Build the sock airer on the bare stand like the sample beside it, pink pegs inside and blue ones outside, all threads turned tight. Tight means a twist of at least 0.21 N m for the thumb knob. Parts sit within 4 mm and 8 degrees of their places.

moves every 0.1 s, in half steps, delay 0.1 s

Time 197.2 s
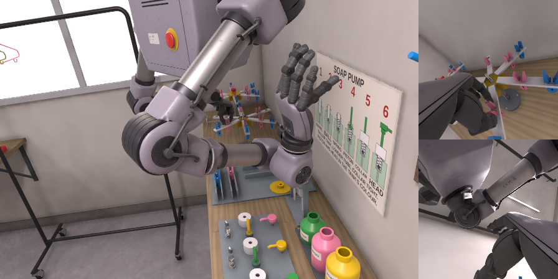C527 R544543392565425513433435465096t515488623i526605624m505606625r484606622l460602603e466559365 L500646585500600500431500427013t514473624i522436625m505455563r488457556l472460550e424585513

L500462496t501508500i501492500m500501505r500502504l500502504
L495442476500506500500t501509500i501490500m500501506r500503506l500501504
L489430453500512500500m500500506r500502508l500501505
L482434428500516500500t500504500i500496500m500500506l500501505
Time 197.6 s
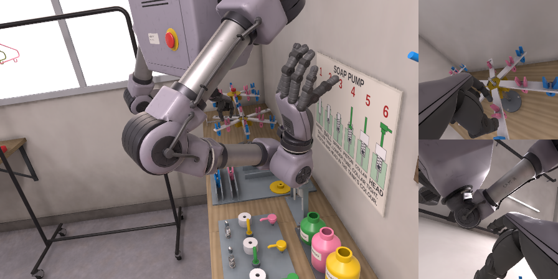C527 R544543392565425513433435465096t515488623i526605624m505606625r484606622l460602603e466559365 L500637582500600500429500429025t515481624i523427625m505456568r489460560l473461554e416581515

L478450412498520500500m500501505r500500504
L478478398498520500500m500501504l500501503
L476502392498522500500i500499500
L476532394498520498500r500500501
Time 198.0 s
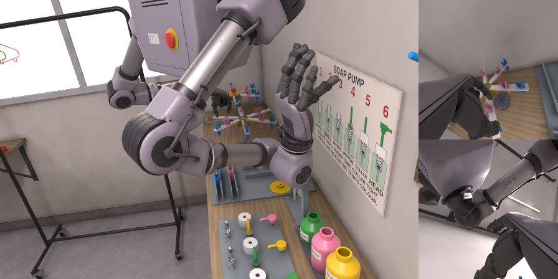C527 R544543392565425513433435465096t515488623i526605624m505606625r484606622l460602603e466559365 L495628564499600501421500439028t515483624i523424625m505457574r489460565l473462559e405575505

L477550402500520498500
L477560406500520500500
L479562408498520500500
L478564410498520500500
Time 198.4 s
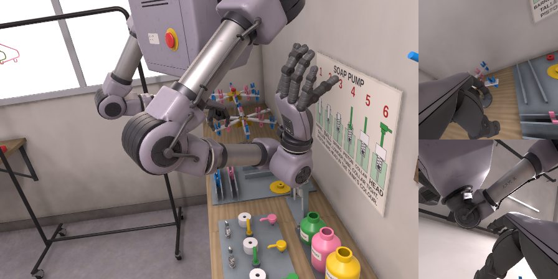C527 R544543392565425513433435465096t515488623i526605624m505606625r484606622l460602603e466559365 L490638543500600501413500451029t515484624i523424625m505457574r489460566l473462559e405576482

L477564408500520500500
L479562408500520500500
L479562408498520500500
L480562416498520500500
